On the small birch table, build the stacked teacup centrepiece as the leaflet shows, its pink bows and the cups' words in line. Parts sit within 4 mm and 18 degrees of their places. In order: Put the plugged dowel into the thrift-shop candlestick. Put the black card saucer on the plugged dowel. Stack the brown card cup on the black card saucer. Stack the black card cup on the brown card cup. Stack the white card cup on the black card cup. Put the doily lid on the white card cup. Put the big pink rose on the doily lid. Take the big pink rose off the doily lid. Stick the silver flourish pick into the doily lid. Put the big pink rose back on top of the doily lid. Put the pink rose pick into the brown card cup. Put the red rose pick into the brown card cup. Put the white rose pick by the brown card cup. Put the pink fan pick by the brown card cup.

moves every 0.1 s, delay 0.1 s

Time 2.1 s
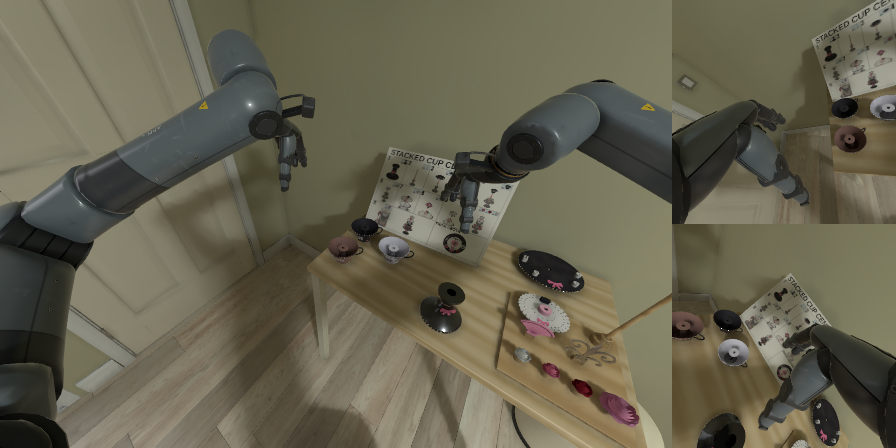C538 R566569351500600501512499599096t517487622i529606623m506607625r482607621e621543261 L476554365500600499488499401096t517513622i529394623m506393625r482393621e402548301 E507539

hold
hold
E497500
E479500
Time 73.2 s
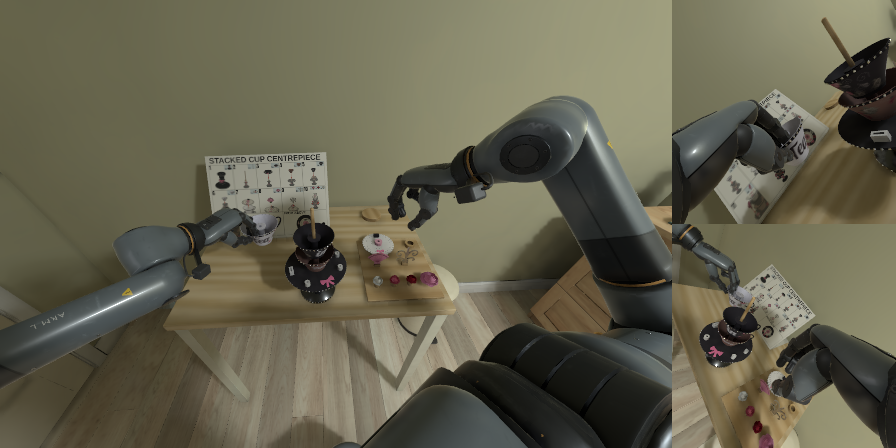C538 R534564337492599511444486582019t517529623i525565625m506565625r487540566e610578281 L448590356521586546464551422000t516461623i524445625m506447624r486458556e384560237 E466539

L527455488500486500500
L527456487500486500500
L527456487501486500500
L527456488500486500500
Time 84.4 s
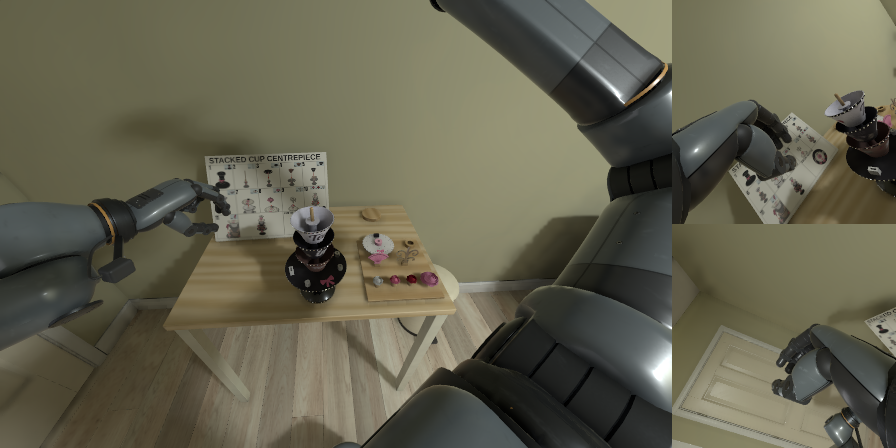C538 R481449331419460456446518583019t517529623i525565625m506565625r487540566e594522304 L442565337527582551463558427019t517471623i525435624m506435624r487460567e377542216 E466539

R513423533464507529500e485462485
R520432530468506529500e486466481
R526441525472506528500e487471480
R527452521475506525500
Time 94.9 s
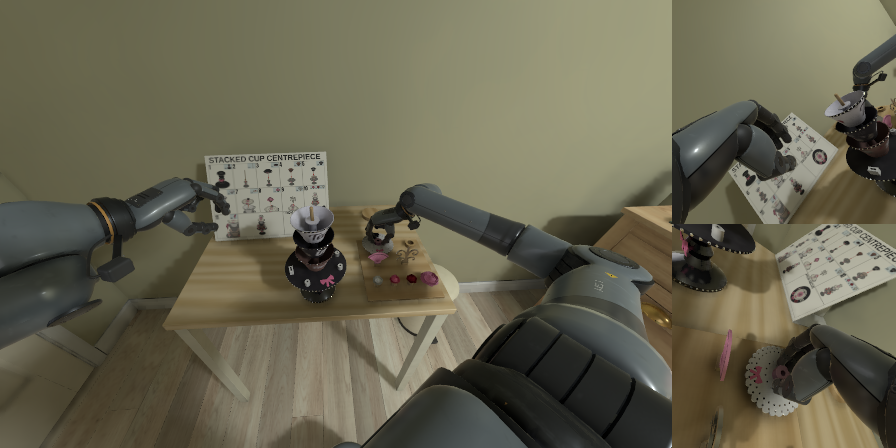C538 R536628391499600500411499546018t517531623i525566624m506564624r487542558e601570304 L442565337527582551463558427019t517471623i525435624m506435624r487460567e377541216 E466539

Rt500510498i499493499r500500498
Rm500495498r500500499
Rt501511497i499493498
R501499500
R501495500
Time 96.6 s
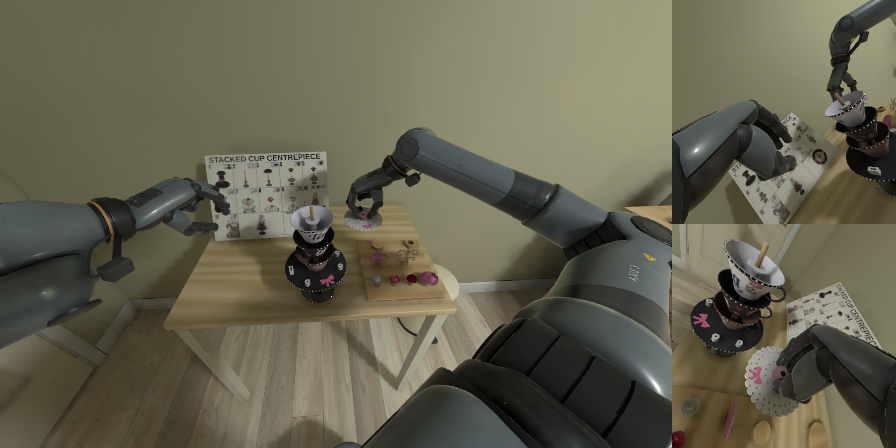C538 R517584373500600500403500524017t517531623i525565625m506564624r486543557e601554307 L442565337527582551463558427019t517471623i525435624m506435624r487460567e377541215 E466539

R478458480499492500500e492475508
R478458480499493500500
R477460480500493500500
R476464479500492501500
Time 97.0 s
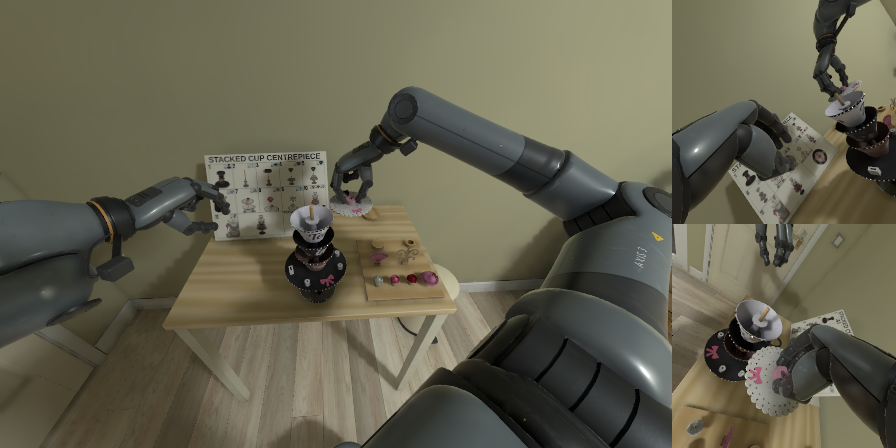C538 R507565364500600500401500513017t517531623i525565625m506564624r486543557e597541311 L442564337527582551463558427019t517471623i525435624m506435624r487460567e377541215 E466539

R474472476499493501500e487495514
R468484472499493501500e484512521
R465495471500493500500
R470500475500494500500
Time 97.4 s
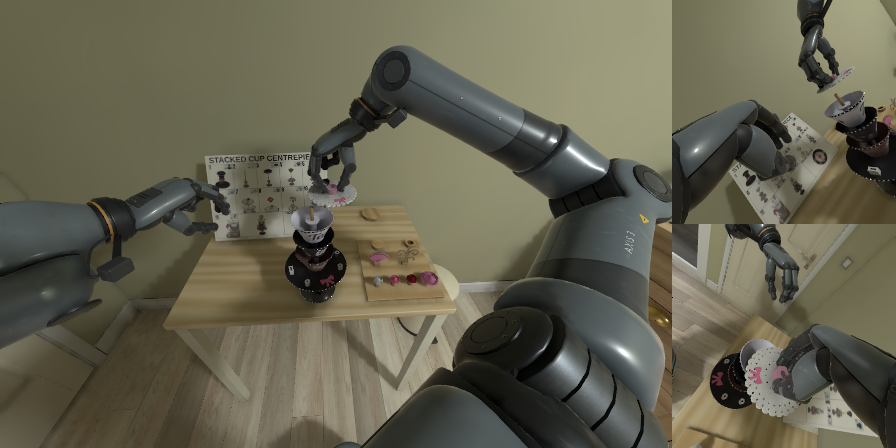C538 R494556353500600500400500502017t517531623i525565625m506564624r486543557e590543318 L442565337527582551463558427019t517471623i525435624m506435624r487460567e377541216 E466539

R479500481500496501500
R491500490
hold
hold
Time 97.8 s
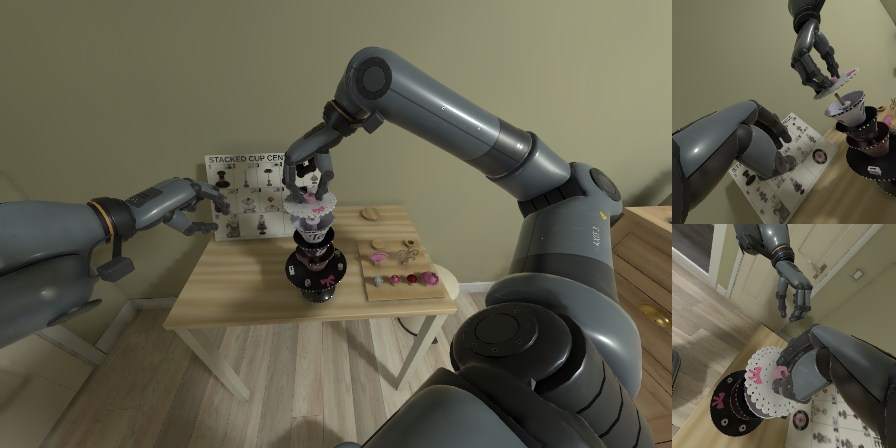C538 R487556346500600500400500497017t517531623i525565625m506564624r486543557e587544321 L442565337527582551463558427019t517471623i525435624m506435624r487460567e377541216 E466539

hold
R500501503
R500503506499500500500
R501506508
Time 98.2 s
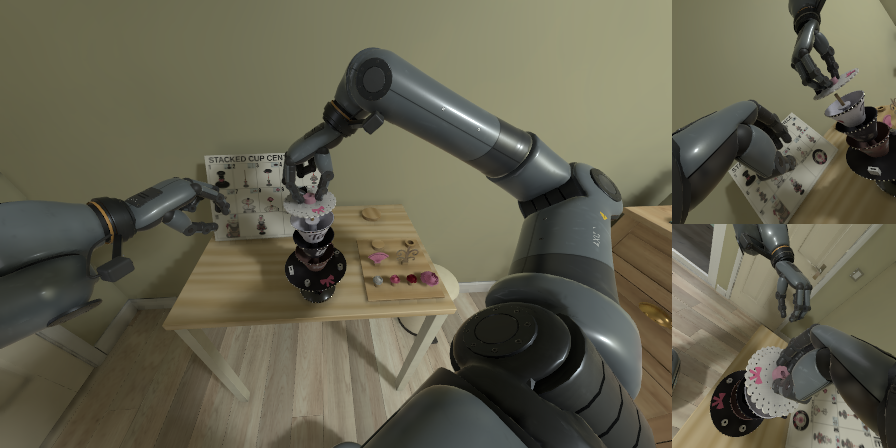C538 R487556347500600500400500497017t517531623i525565625m506564624r486543557e587545322 L442565337527582551463558427019t517471623i525435624m506435624r487460567e377541216 E466539

R501508509499500501500
R501508505
R500506501
hold
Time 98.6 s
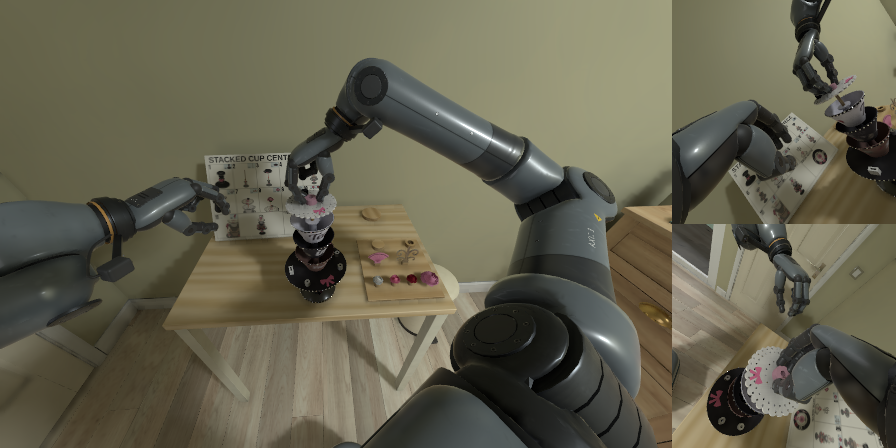C538 R487560350499600498400499497017t517531623i525565625m506564624r486543557e587546321 L442565337527582551463558427019t517471623i525435624m506435624r487460567e377541215 E466539

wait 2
R500500500
hold
R500501500
R500502500
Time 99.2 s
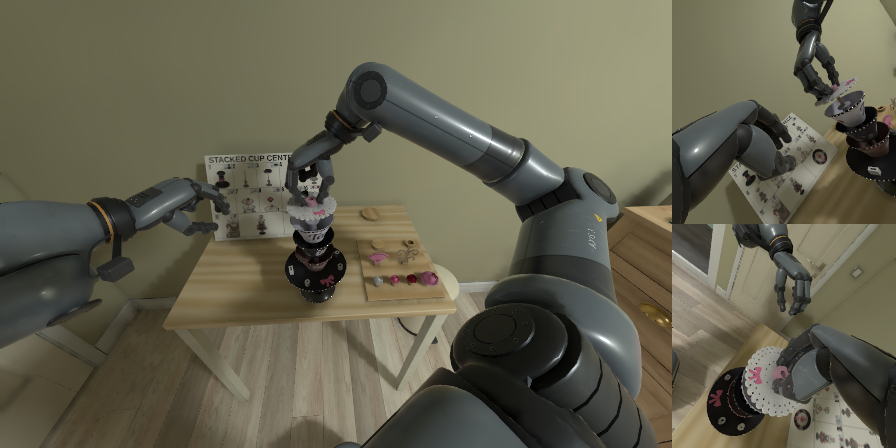C538 R487560350499600498400499497017t517531623i525565625m506564624r486543557e587546321 L442565337527582551463558427019t517471623i525435624m506435624r487460567e377541216 E466539

R500503500
R500503500
R500503500
R500504500
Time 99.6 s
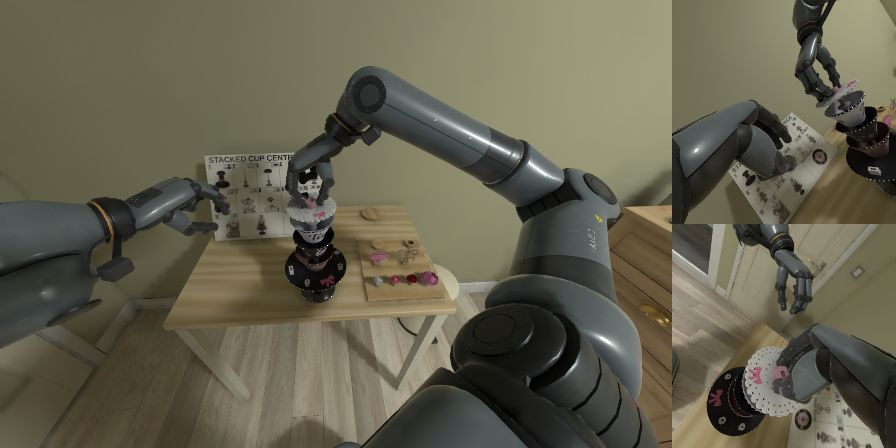C538 R487562350499600498400499497017t517531623i525565625m506564624r486543557e588547321 L442565337527582551463558427019t517471623i525435624m506435624r487460567e377541215 E466539

R500504500
R500505499
R500505499
R500505500
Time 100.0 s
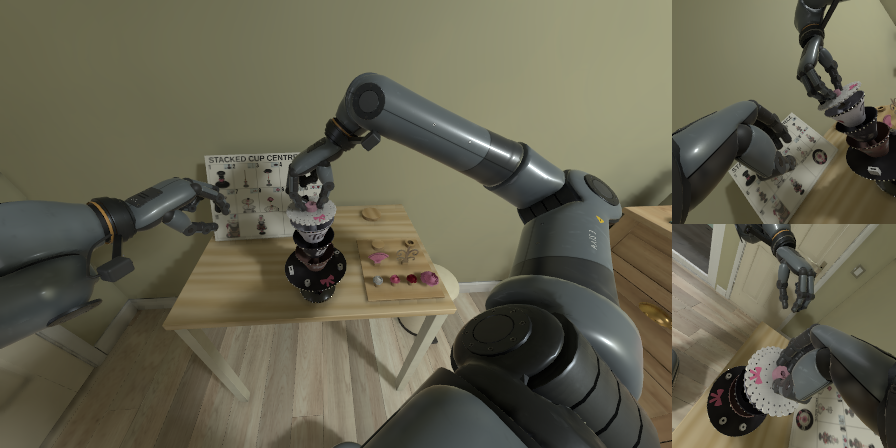C538 R487564350499600498400499497017t517531623i525565625m506564624r486543557e588547321 L442565337527582551463558427019t517471623i525435624m506435624r487460567e377541215 E466539

R500505500
R500505500
R500505500
R500505499
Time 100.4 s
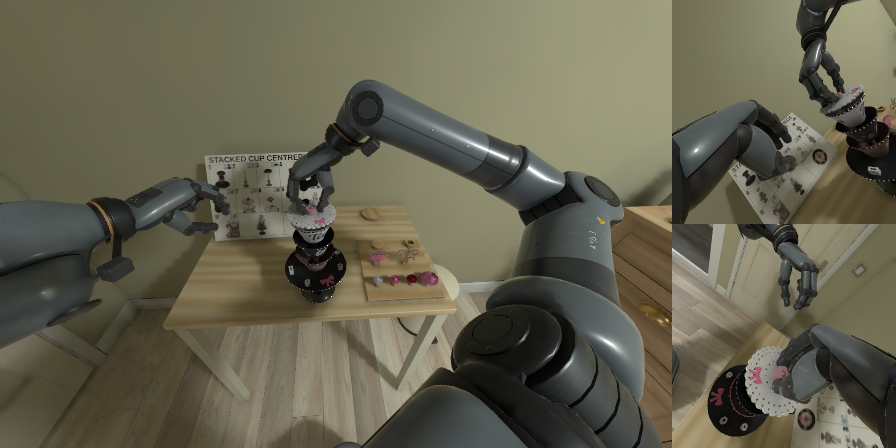C538 R487566350499600498400499497017t517531623i525565625m506564624r486543557e589548320 L442565337527582551463558427019t517471623i525435624m506435624r487460567e377541215 E466539

R500505499t502512497m500496499
R500505500500500499500
hold
R500502500
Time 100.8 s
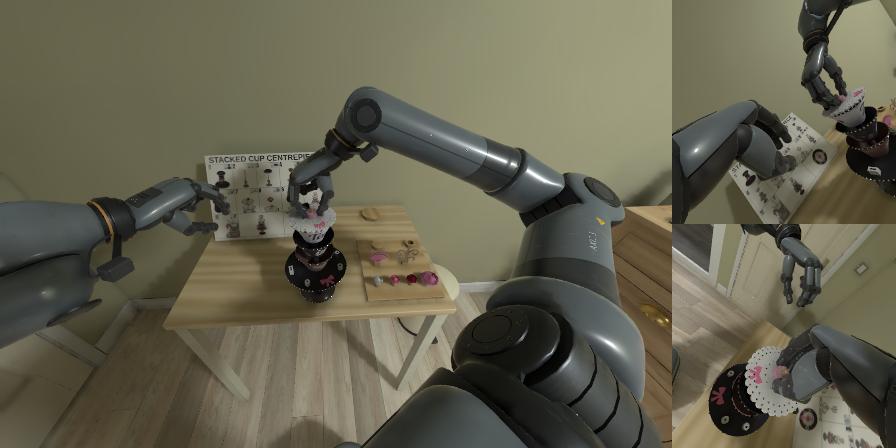C538 R487568350500600498400500497017t517531623i525566625m506564624r486543557e589548320 L442565337527582551463558427019t517471623i525435624m506435624r487460567e377541215 E466539

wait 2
Rt501508498i500494499m500496499
Rt500503500i500498500m500499500
Rt500499500i500501500m500501500
Rt500499500i500501500m500502500
Rt500498500i500502500m500502500
Rt500498500i500502500m500503500
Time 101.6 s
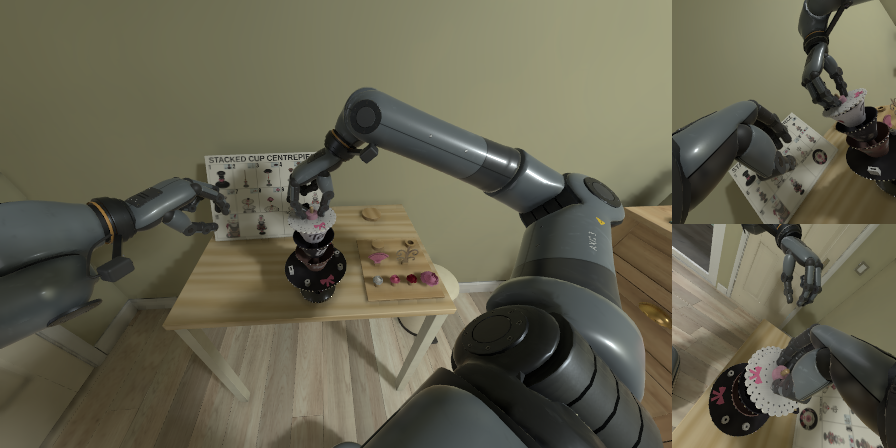C538 R487568350500600498400500497021t517529624i525567625m506566625r486543557e589548320 L442565337527582551463558427019t517471623i525435624m506435624r487460567e377541216 E466539

Rt500494500i501505500m500505500r500499502
Rt500493500i501506500m500505500r500499505
Rt500493500i501506500m500503500r500499505
Rt500494500r500499506
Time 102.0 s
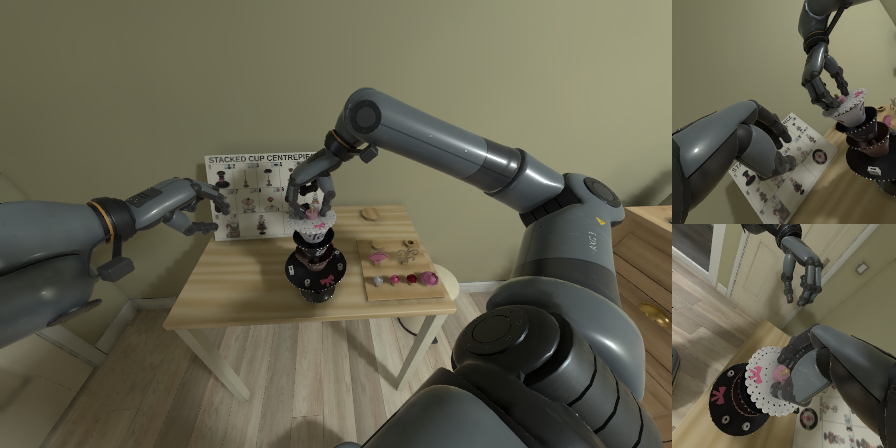C538 R487568350500600498400500497033t517523623i526573625m506571624r487541561e589548320 L442565337527582551463558427019t517471623i525435624m506435624r487460567e377541216 E466539

Ri500501500r500499505
Rt500499500i500499500r500499504
Rt500502500i500497500
Rt500505500m500499500
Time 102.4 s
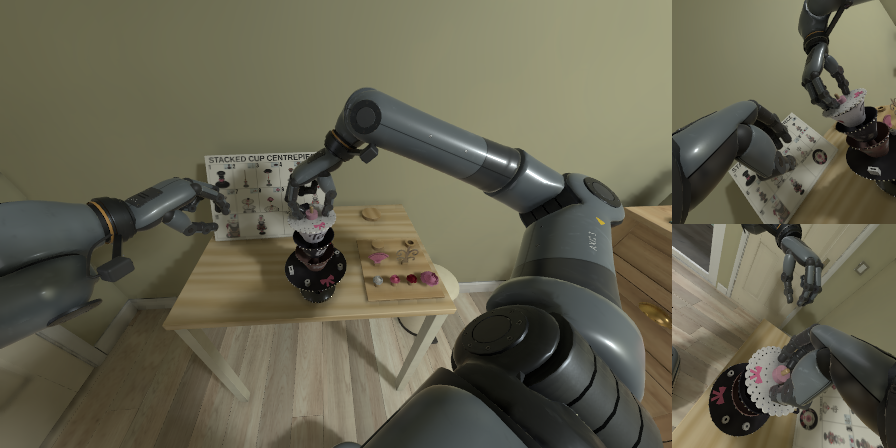C538 R487568350500600498400500497036t517520623i526573625m506571624r487540566e589548320 L442565337527582551463558427019t517471623i525435624m506435624r487460567e377541216 E466539

Rt501510499i500496499m500496499r500500498
Rt501514497i500494498m500494498r500500497
R500497500t501510498i500495499m500496499 L504500498
R500492501t499494501i500502501m500504501r500500502 L509500494
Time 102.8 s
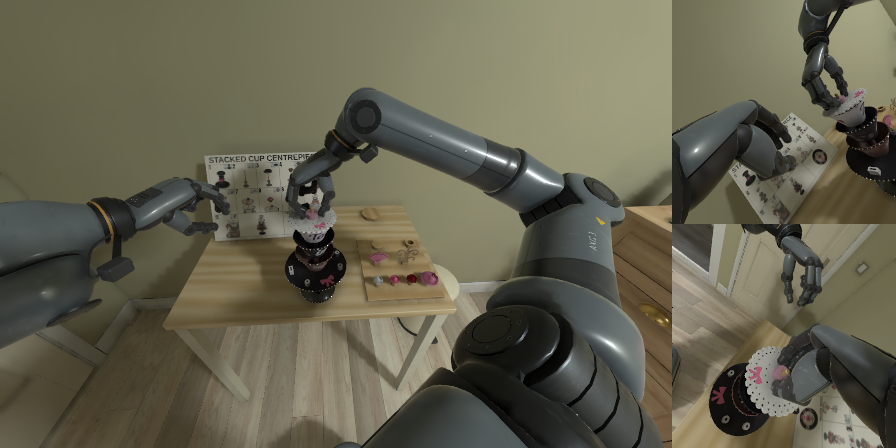C538 R487568350500600498400500497020t518531622i525568623m506566623r487540564e589548320 L443565336527582551463558427019t517471623i525435624m506435624r487460567e377542216 E466539

R500484501t499490502 L517500490
R500487500t499490502i500503501m500505501r500500503 L514500492
Rt500496500i500501500m500502500
Rt500499500
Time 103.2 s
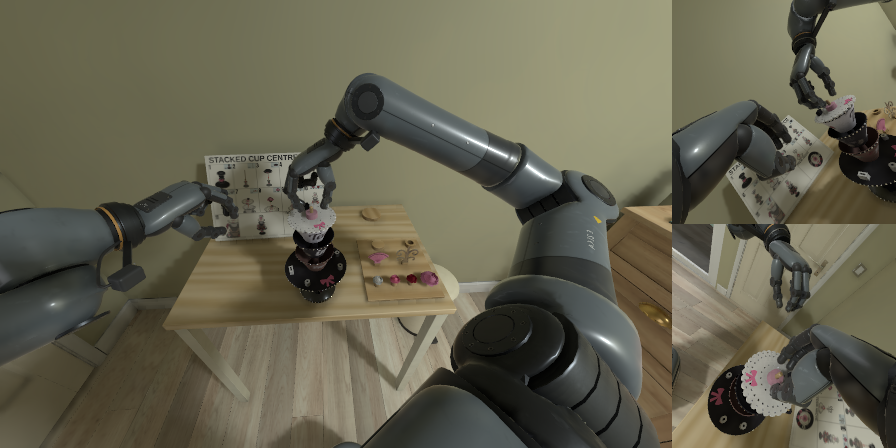C538 R487564350500600498400500497034t517521624i526571625m506572624r487540567e588547321 L448564334527582551463558427019t517471623i525435624m506435624r487460567e377545216 E466539

Rt500502500i500499500m500499500
R501495500 L505500497
R504488500 L512499493
R515488500 L519499489
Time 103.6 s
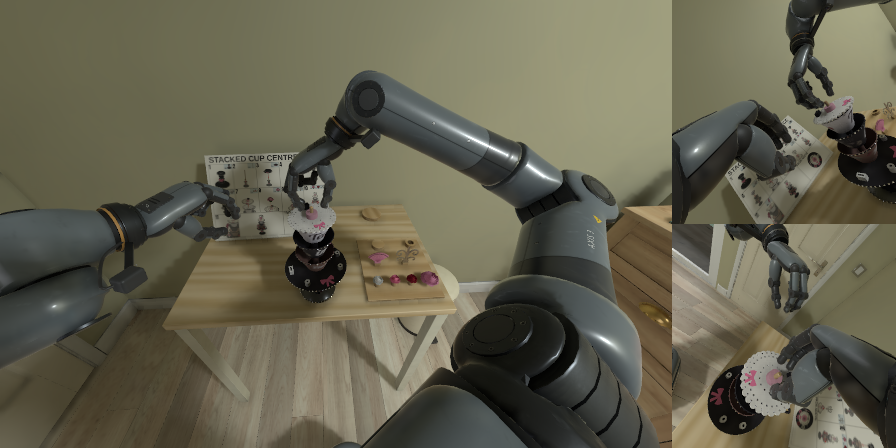C538 R488561350500600498400500497031t517523624i526570625m506571624r487540567e588547321 L450564332527582551463558427019t517471623i525435624m506435624r487460567e377546216 E466539

R530494500500501500500 L524500486
R538498499t500499500i500501500m500501500e524500476 L527500484
R542503498500501500500e517534486 L527499484500500501500
R546510500500502499500t500497500i500503500m500502500 L522501488
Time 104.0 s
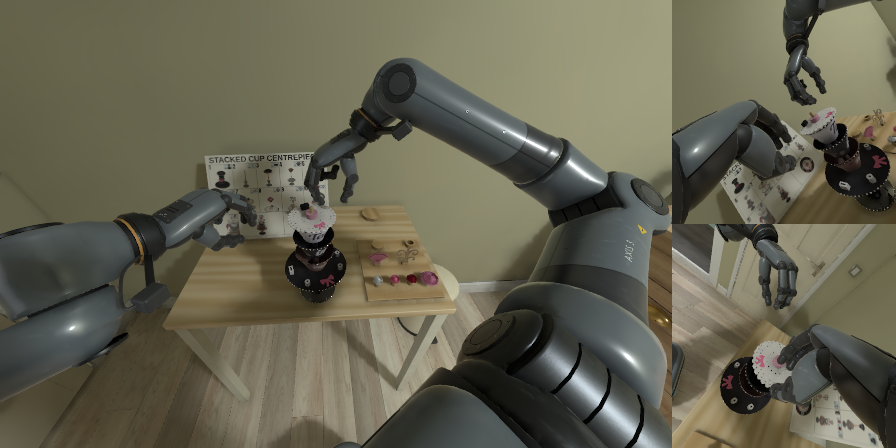C538 R503560350499600499400499498032t517523624i526571625m506571624r487540567e596550313 L461564326526582552463558427019t517471623i525435624m506435624r487460567e377551219 E466539

R546518502500504499500m500502500 L513501494
R543525502500506499500t500497500i500502500m500502500
R541532501500507499500t500496500i500504500m500504500
R539536501500508499500t500498500i500502500m500502500
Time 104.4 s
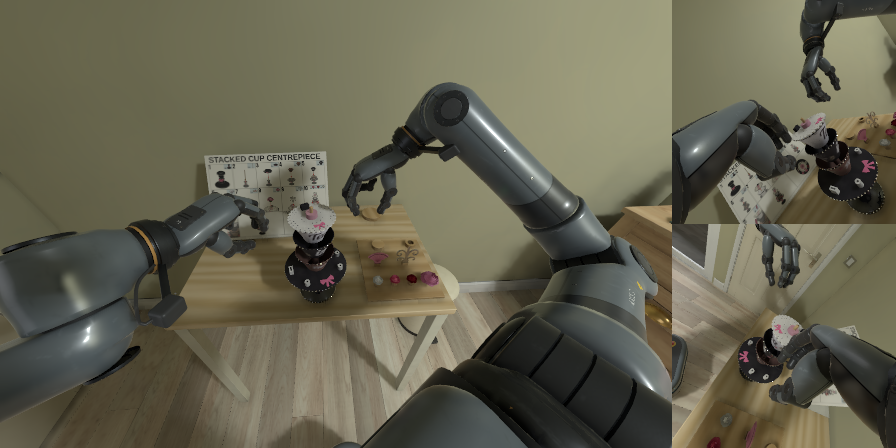C538 R522570351498600499400498507038t516519624i526574625m506574624r487540567e602571302 L464564324526582551463558427019t517471623i525435624m506435624r487460567e377552219 E466539

R539537501500509500500t500495500i500505500m500505500 L500500500
R538537501500510500500t500498500i500502500m500502500
R537537501500511500500t500495500i500504500m500504500
R537536501500513500500t500498500i500502500m500501500
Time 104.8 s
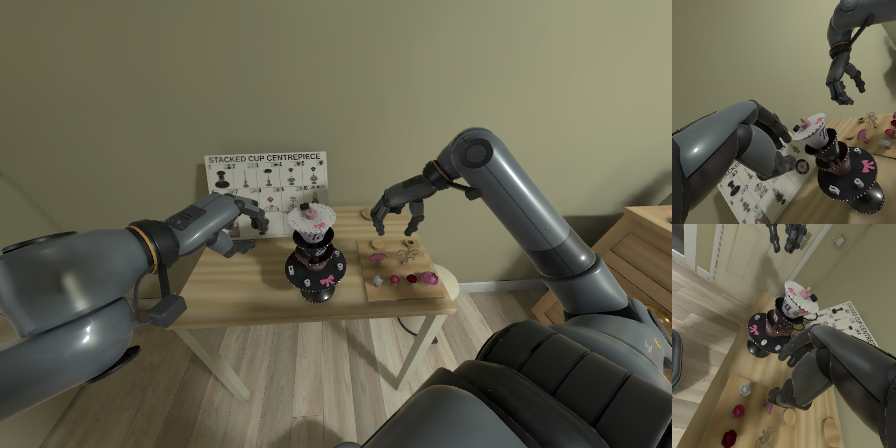C538 R539587351497600500402497522046t516516624i526578625m506578625r487540567e605585285 L464564324526582551462558427019t517471623i525435624m506435624r487460567e377552219 E466539

R536535501501515500500t500497500i500503500m500503500
R535534501501516500500
R535534501501518500500
R535533501501518500500
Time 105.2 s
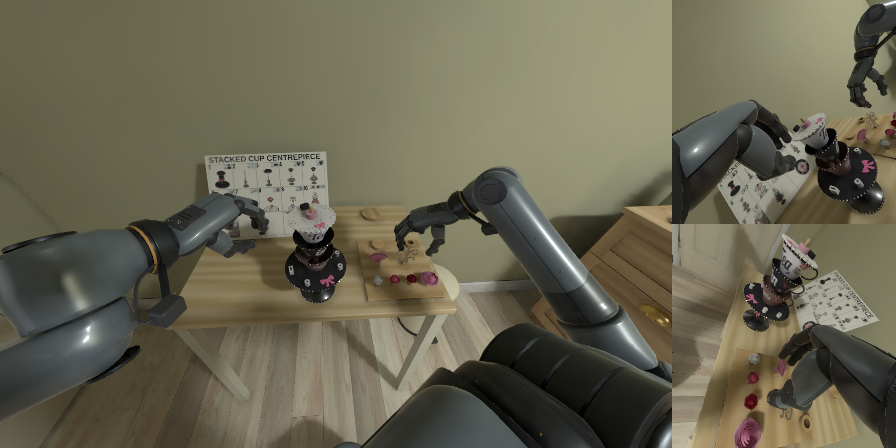C538 R555602352496600501411496545051t516513624i527581625m506581625r487540567e605594267 L464564324526582551462558427019t517471623i525435624m506435624r487460567e377552219 E466539

R533532501501517500500
R529529501500516500500e495506471
R522521501500512500500e497503480
R513513501501507500500
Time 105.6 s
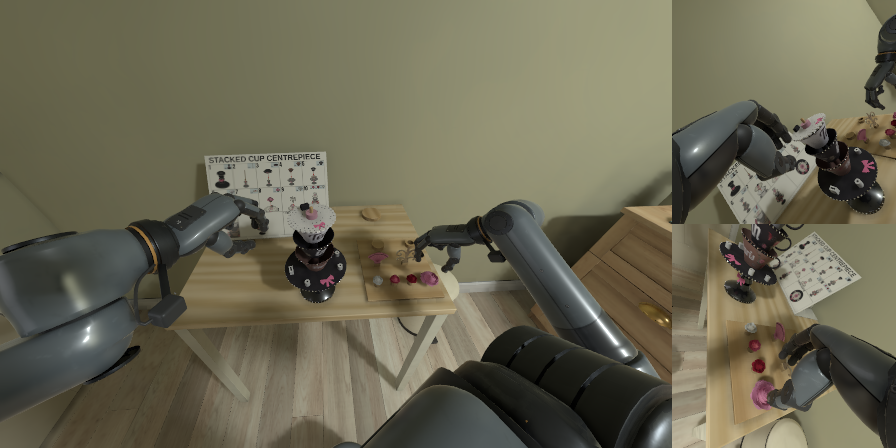C538 R567614352496600503424495564052t516513624i527581625m506581625r487540567e602597255 L464564324526582551462558427019t517471623i525435624m506435624r487460567e377552219 E466539

R505506500
R501502500500501500500
R500500500
hold
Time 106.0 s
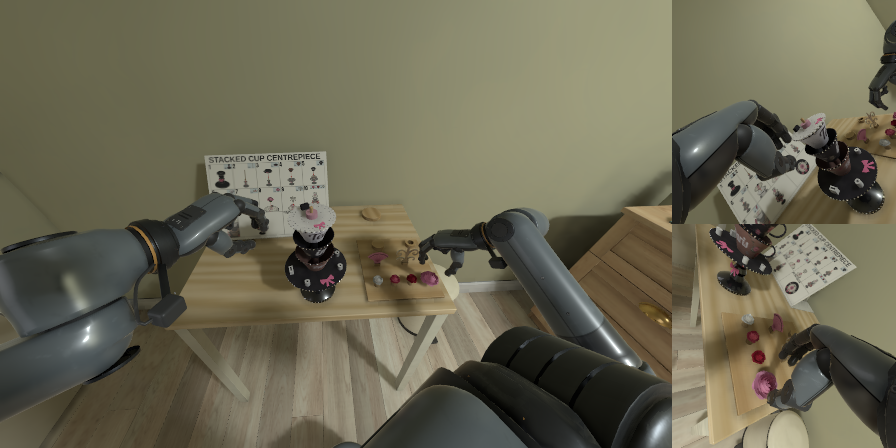C538 R569616353496600503426495567052t516513624i527581625m506581624r487540567e602598253 L464564324526582551463558427019t517471623i525435624m506435624r487460567e377552219 E466539

R500500500
R499505500
R499511500
R500518500500500499500
R499522500
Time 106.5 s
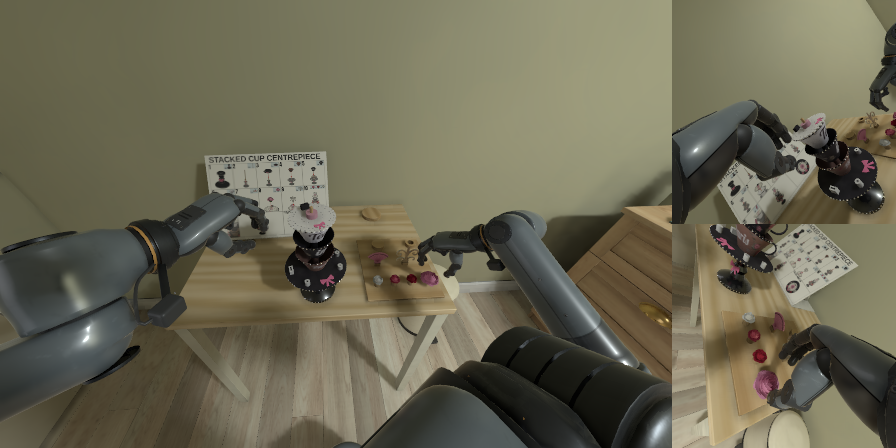C538 R569619353496600503426495567052t516513624i527581625m506581625r487540567e601599252 L464564324526582551463558427019t517471623i525435624m506435624r487460567e377552219 E466539

R499520501
R500516501
R500510500
R500506500
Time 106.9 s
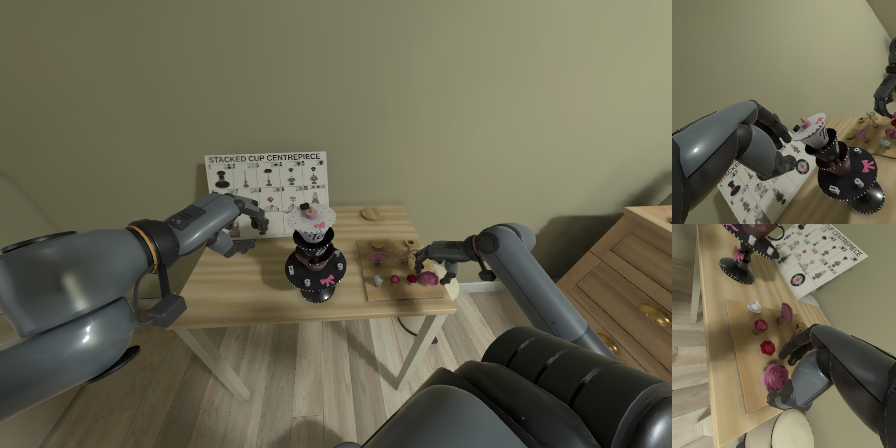C538 R568627353497600503426495567052t516513624i527581625m506581625r487540567e600600251 L464564324526582551463558427019t517471623i525435624m506435624r487460567e377552219 E466539

hold
hold
Rt500501500i500499500
Rt500506500i500495500m500495500
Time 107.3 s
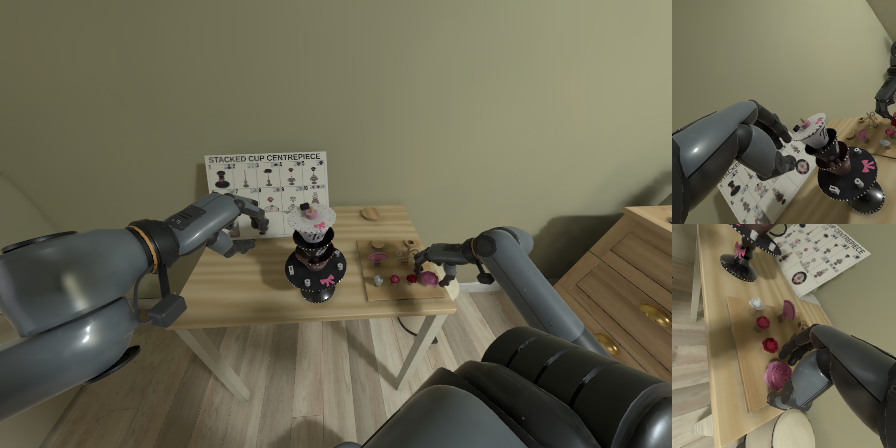C538 R568628353497600503426495567051t516513624i527581625m506581624r487540567e600600251 L464564324526582551463558427019t517471623i525435624m506435624r487460567e377552219 E466539

hold
Ri500495500m500495500
Rt500499500i499494500m500499500
Rt501504499i500498499m500498499
Rt501511498i500496499m500496499r500500497
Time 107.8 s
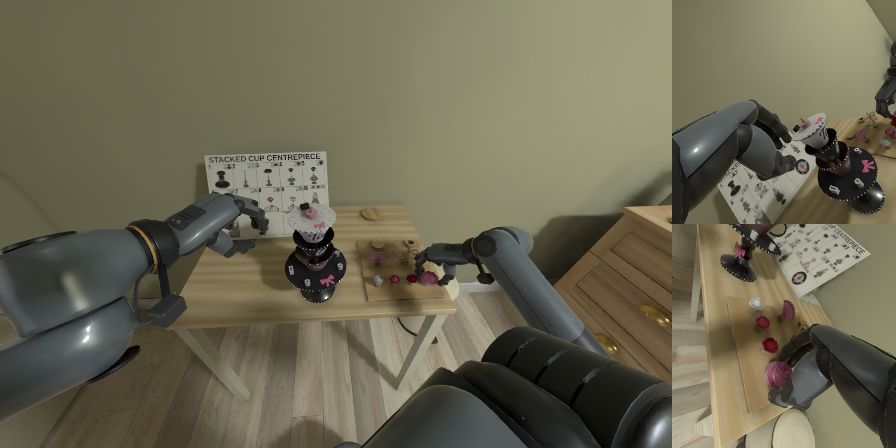C538 R568628353497600503426495567044t516515624i526575625m506577625r487540567e600600251 L464564324526582551463558427019t517471623i525435624m506435624r487460567e377552219 E466539

Rt502518497i500494499m500493499
Rr500500497
Rt501516497i499491499m500492498r500500497
Rm500491498r500500497
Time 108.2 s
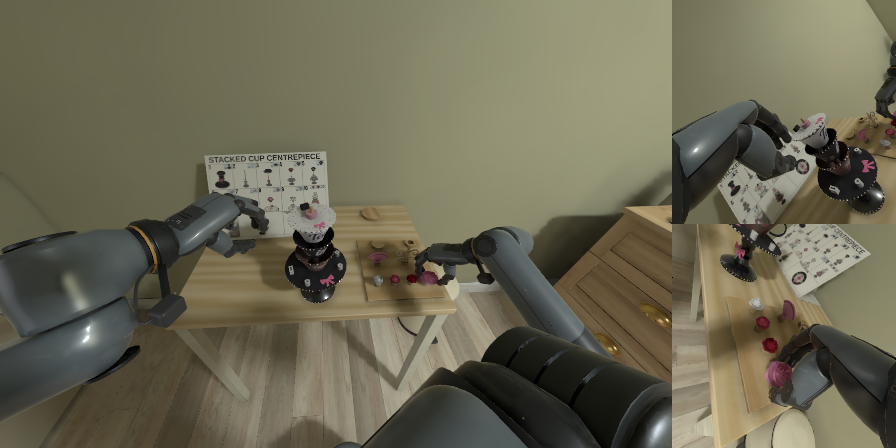C538 R568628353497600503426495567041t517519623i526576625m506576625r487540564e600600251 L464564324526582551463558427019t517471623i525435624m506435624r487460567e377552219 E466539

Rr500500497
Rm500492498r500500497
hold
R500497499r500501497
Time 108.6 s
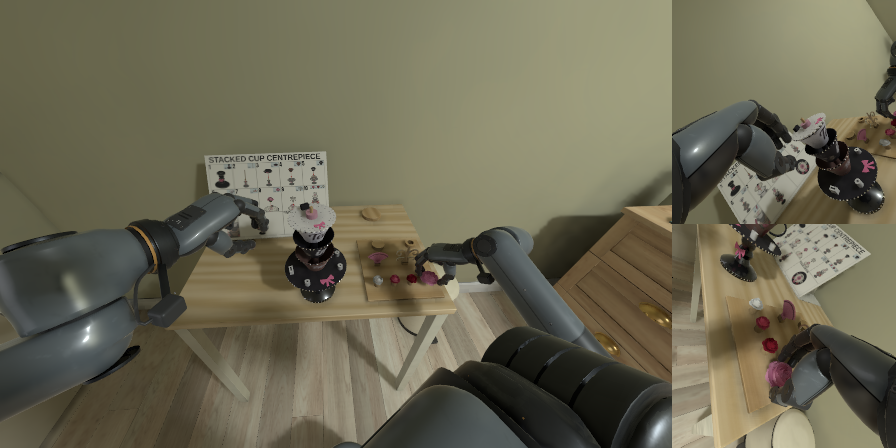C538 R568628353497600503426495567040t516519623i526575625m506576624r487540560e600600251 L464564324526582551463558427019t517471623i525435624m506435624r487460567e377552219 E466539

R500491499
R496483500500499500500
R491474501500497500500r500501499
R482468503500492500500
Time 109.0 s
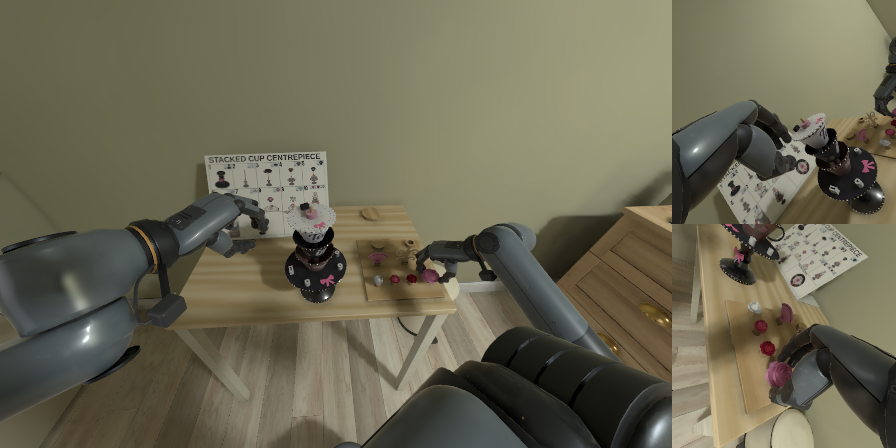C538 R567623353497600503425495566040t516519623i526575625m506576624r487541557e601599253 L464564324526582551462558427019t517471623i525435624m506435624r487460567e377552219 E466539

R472464505500487500500
R466463505500485500500
R464463505500484500500
R464463505499484500500
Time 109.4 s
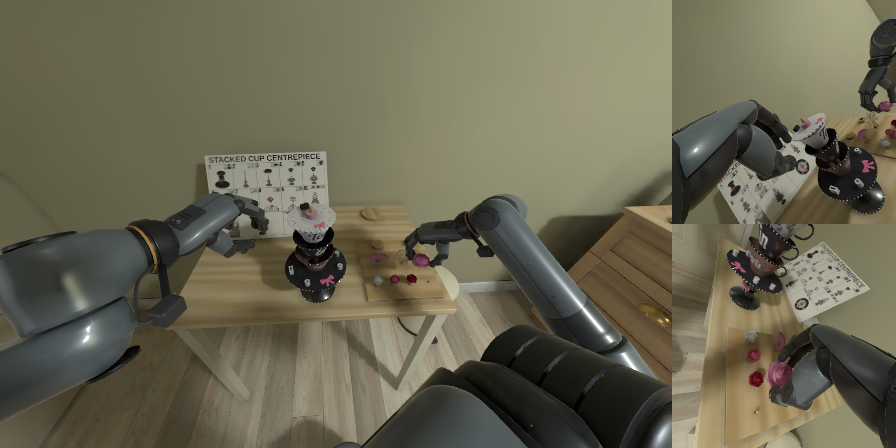C538 R555607355496600503414495550040t516519623i526575625m506576624r487542557e604594268 L464564324526582551463558427019t517471623i525435624m506435624r487460567e377552219 E466539

R463463506499484501500
R463463506500484501500
R464463506500484500500
R464463505500484500500
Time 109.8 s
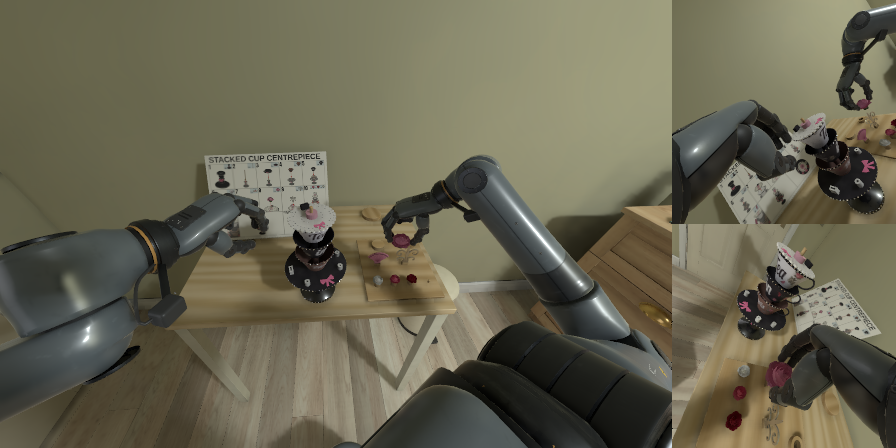C538 R539591357496600502404495527040t516519623i526575625m506576624r487542557e603586289 L464564324526582551463558427019t517471623i525435624m506435624r487460567e377552219 E466539

R464462505500484501500
R464462506500484501500
R463463506500484501500
R462464504500484501500
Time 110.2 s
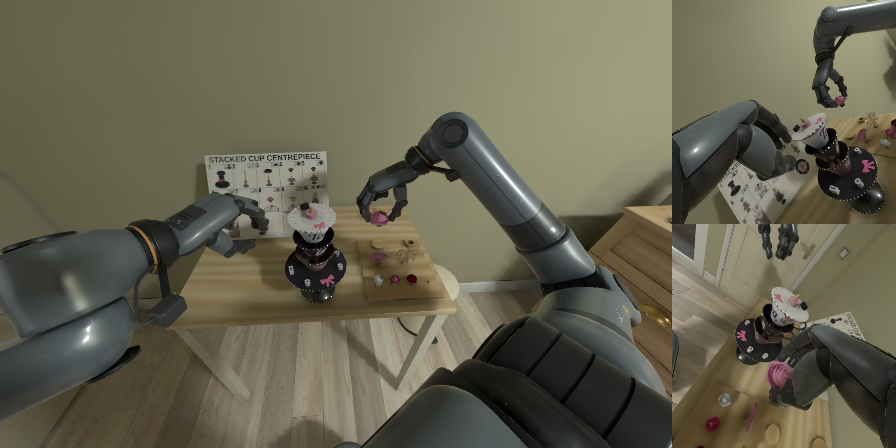C538 R523574360496600500400496502040t516519623i526575625m506576624r487542557e598572308 L464564324526582551463558427019t517471623i525435624m506435624r487460567e377552219 E466539

R463466501500484501500
R462471493500484501500
R459476484500484501500
R458481479500484501500
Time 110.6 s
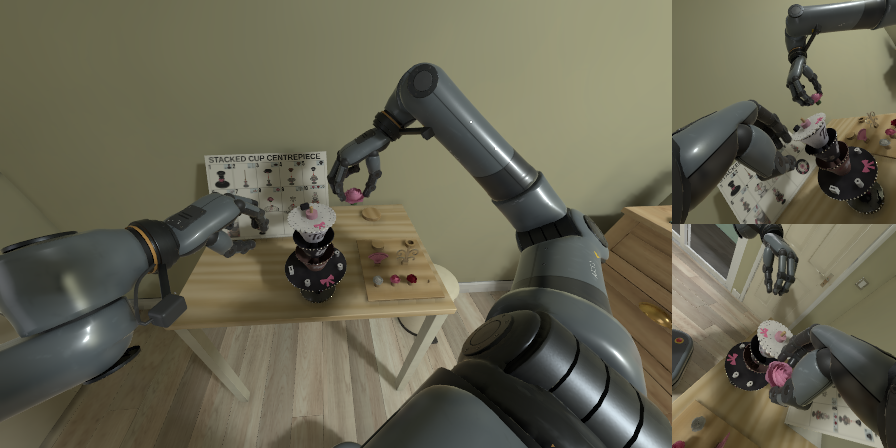C538 R506560358496600499403496478040t516519623i526575625m506576624r487542557e588559321 L464564324526582551463557427019t517471623i525435624m506435624r487460567e377552219 E466539

R457483476500484501500
R464486479500487501500
R475490485500491501500
R486494491500495501500
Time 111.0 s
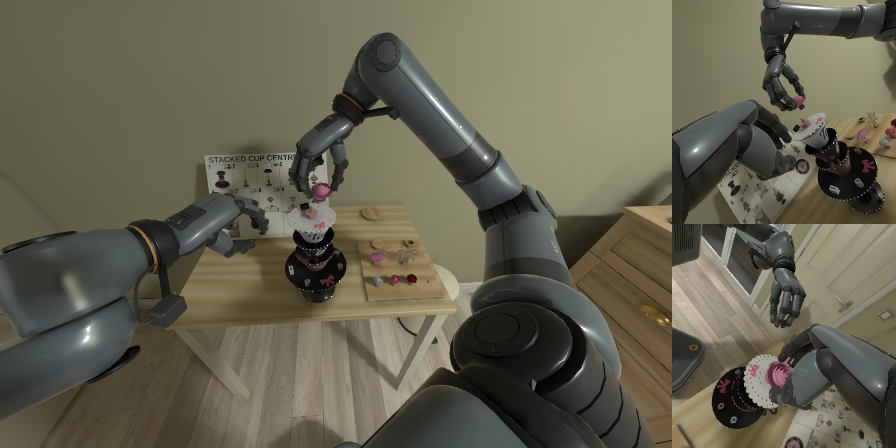C538 R490553349497600499410497457040t516519623i526575625m506576624r487542557e575557330 L464564324526582551463557427019t517471623i525435624m506435624r487460567e378552219 E466539

hold
hold
R500500500500500501500
hold
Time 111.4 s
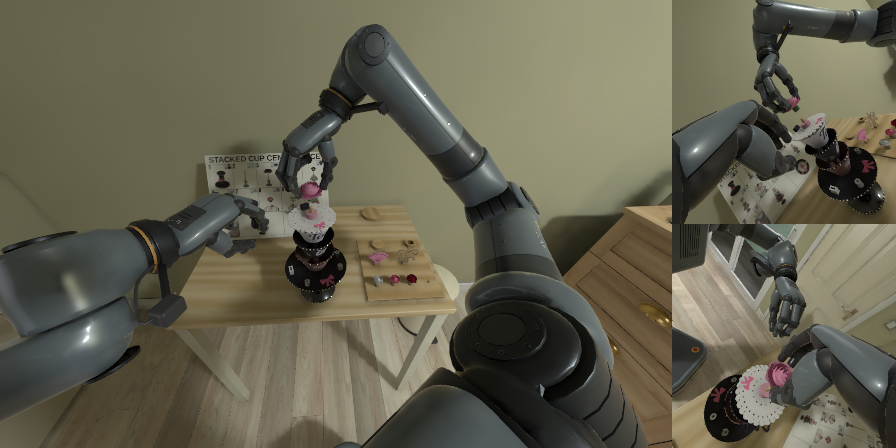C538 R487552347496600499411496455040t516519623i526575625m506576624r487542557e573557331 L464564324526582551462558427019t517471623i525435624m506435624r487460567e377552219 E466539

R500502501499500501500
R500504504498500502500
R500507506498500503500
R500510507498500503500
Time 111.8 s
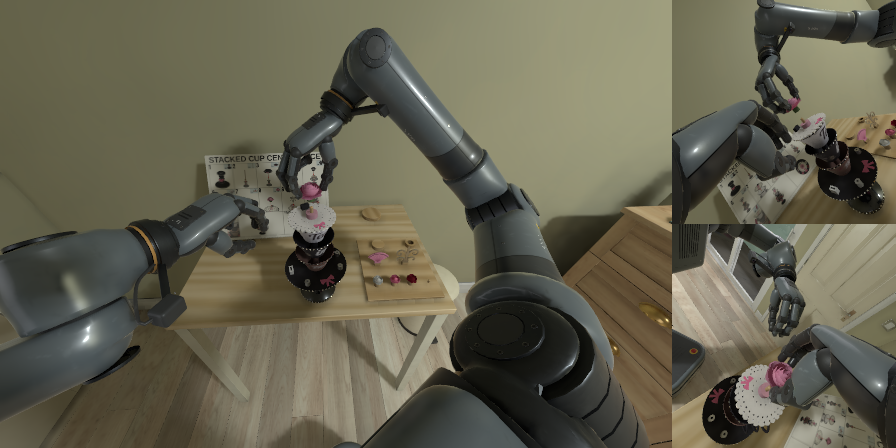C538 R487553348494600497411493455040t516519623i526575625m506576624r487542557e574559330 L464564324526582551463558427019t517471623i525435624m506435624r487460567e377552220 E466539

R500510505
R499507502
R500504500
R500502499
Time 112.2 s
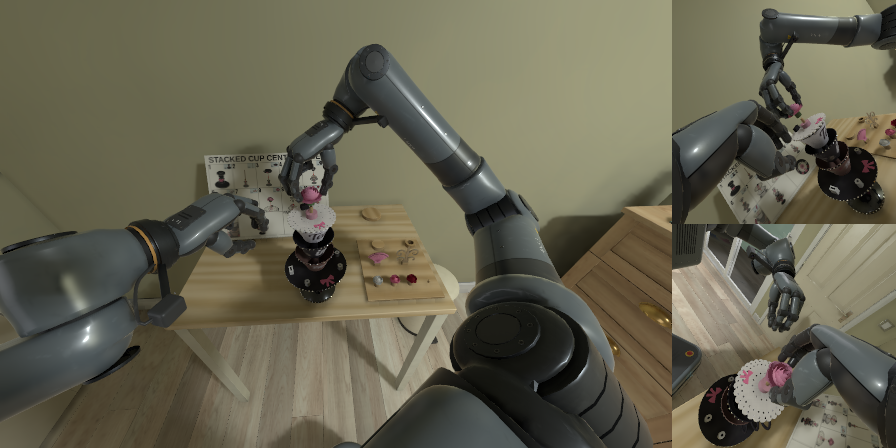C538 R487557350492600495411491455040t516519623i526575625m506576624r487542557e574561330 L464564324526582551463558427019t517471623i525435624m506435624r487460567e377552219 E466539

hold
hold
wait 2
R500501500500500501500
R501502500
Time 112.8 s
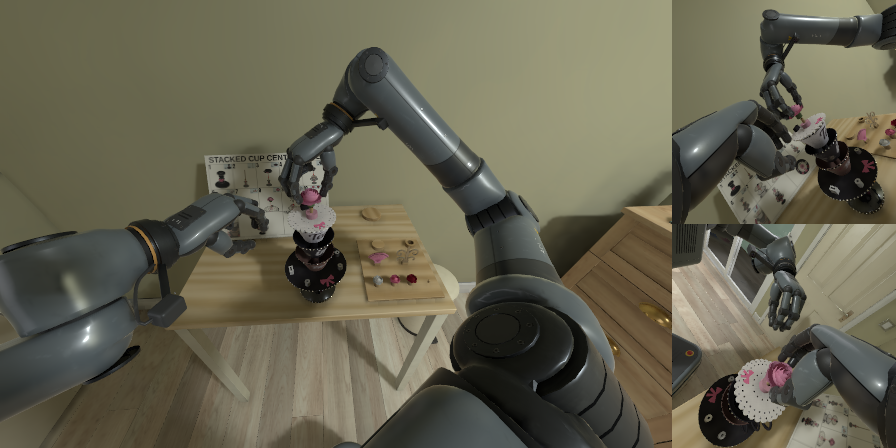C538 R487557350492600495411490455040t516519623i526575625m506576624r487542557e575561329 L464564324526582551463558427019t517471623i525435624m506435624r487460567e377552219 E466539

R501502500
R500502500
R499503499
R500504499
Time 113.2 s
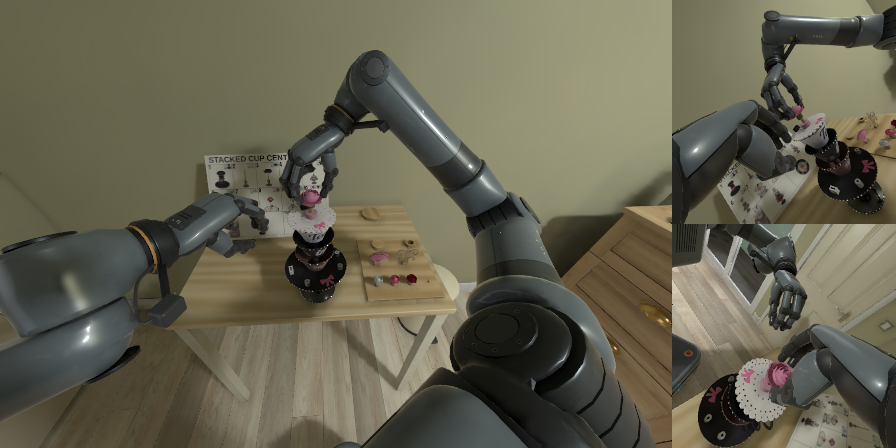C538 R487558350491599495411490455040t516519623i526575625m506576624r487542557e575562329 L464564324526582551463558427019t517471623i525435624m506435624r487460567e377552219 E466539

R500504500
R500504500
R500505500
R500504500
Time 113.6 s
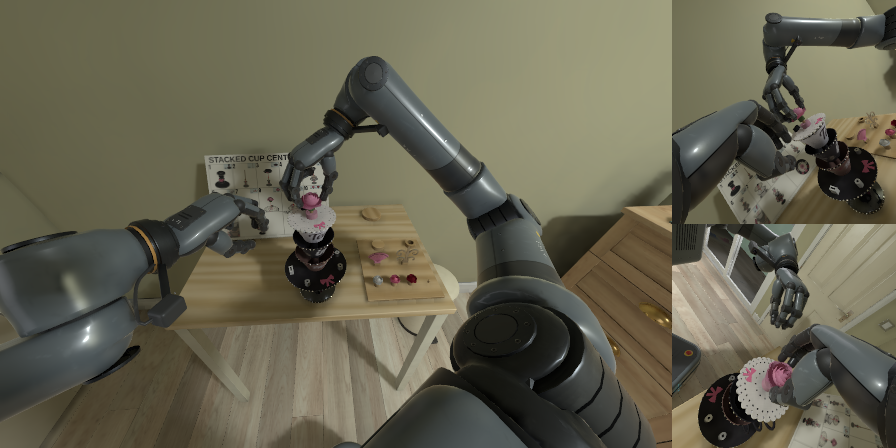C538 R487560350491599495411490455040t516519623i526575625m506576624r487542557e576563329 L464564324526582551463558427019t517471623i525435624m506435624r487460567e377552219 E466539

R500504500
R500503500
R500502500
hold
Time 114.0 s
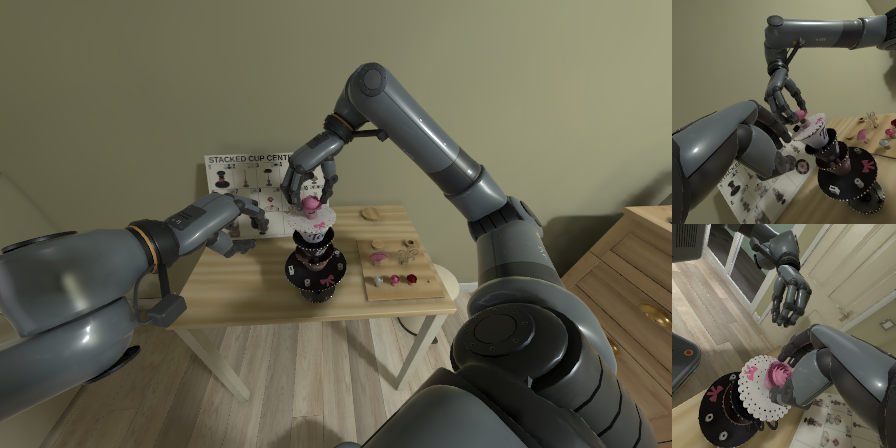C538 R487562350491599495411490455040t516519623i526575625m506576624r487542557e576563328 L464564324526582551463558427019t517471623i525435624m506435624r487460567e377552219 E466539

hold
Rt501511498i500494499m500494498r500501500
Rt500503500i500498500m500498500r500501500
Rt500499500i500501500m500501500r500499500
Rt500499500i500502500m500502500r500499500
Rt500499500i500502500m500502500
